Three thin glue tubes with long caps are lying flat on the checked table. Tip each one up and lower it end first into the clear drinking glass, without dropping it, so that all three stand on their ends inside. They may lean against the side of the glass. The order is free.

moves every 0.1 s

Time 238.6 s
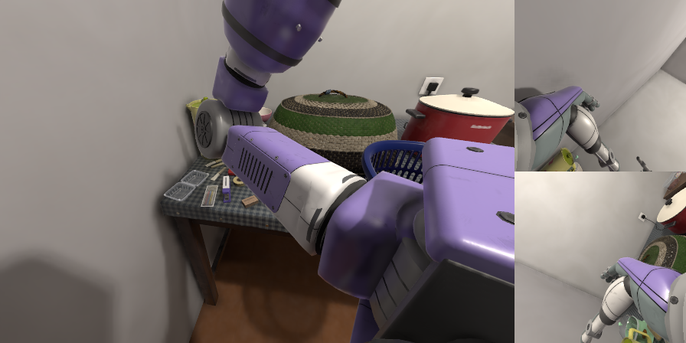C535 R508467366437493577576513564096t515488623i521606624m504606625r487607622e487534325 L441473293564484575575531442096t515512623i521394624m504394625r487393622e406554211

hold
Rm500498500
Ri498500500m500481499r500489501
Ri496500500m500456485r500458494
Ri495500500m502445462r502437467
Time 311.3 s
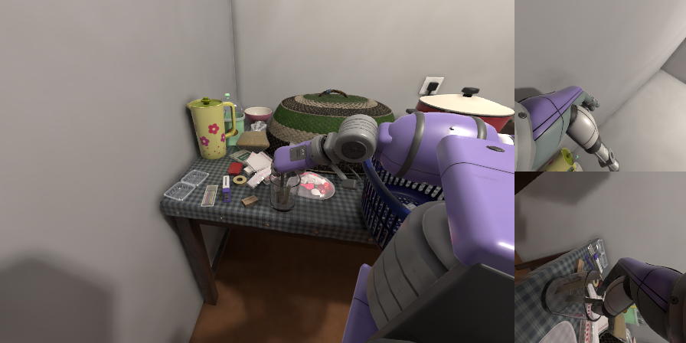C535 R518580356497580560400495502006t515532625i516562625m507544574r490540566e606537290 L441473293564484575575531442096t515512623i521394624m504394625r487393622e406554211

R500499500
R500492500
R500484500
R500475500e499499501
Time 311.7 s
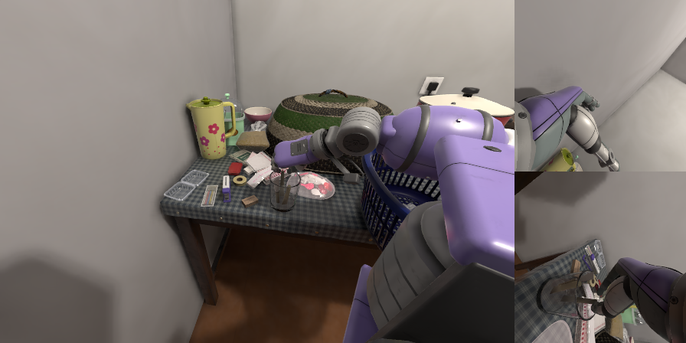C535 R518575356497580560400495502006t515532625i516562625m507544574r490540566e606536289 L441473293564484575575531442096t515512623i521394624m504394625r487393622e406553211

R500468501e499499502
R500461503e499498505
R499459505e495495511
R498461506e495497513
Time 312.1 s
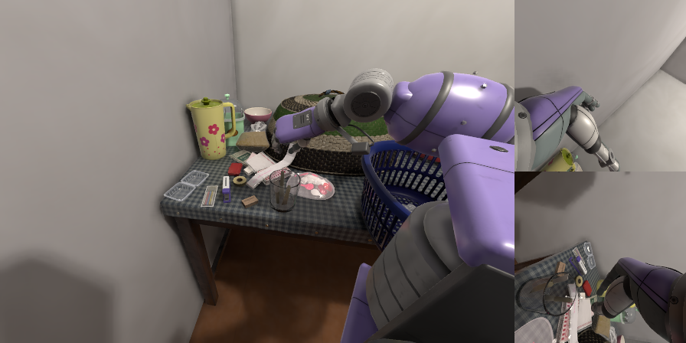C535 R518561358497580560400495502006t515532625i516562625m507544574r490540566e605535292 L441473293564484575575531442096t515512623i521394624m504394625r487393622e406554211

R499467507
R499473506
R499478505
R499488503
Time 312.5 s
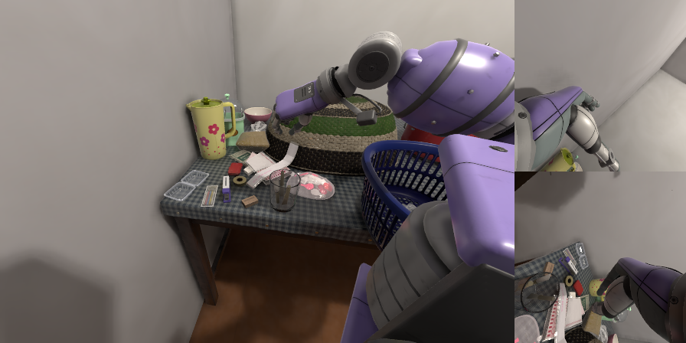C535 R517548360497580560400495502006t515532625i516562625m507544574r490540566e602534297 L441473293564484575575531442096t515512623i521394624m504394625r487393622e406554211

R500496501
hold
hold
hold
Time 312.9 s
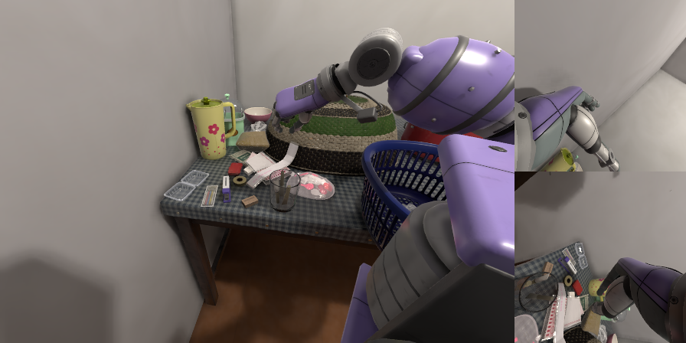C535 R517548360497580560400495502006t515532625i516562625m507544574r490540566e602534297 L441473293564484575575531442096t515512623i521394624m504394625r487393622e406554211

hold
hold
hold
hold
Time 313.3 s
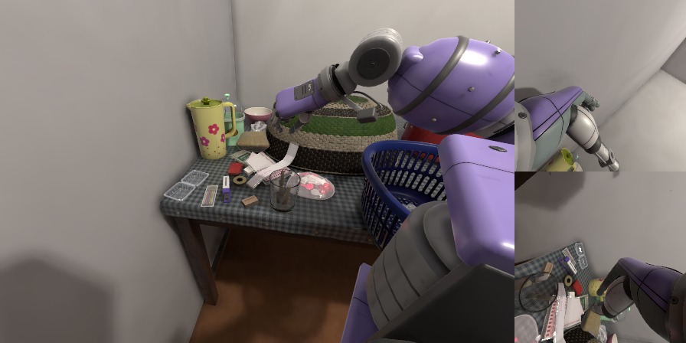C535 R517548360497580560400495502006t515532625i516562625m507544574r490540566e602534297 L441473293564484575575531442096t515512623i521394624m504394625r487393622e406554211

done
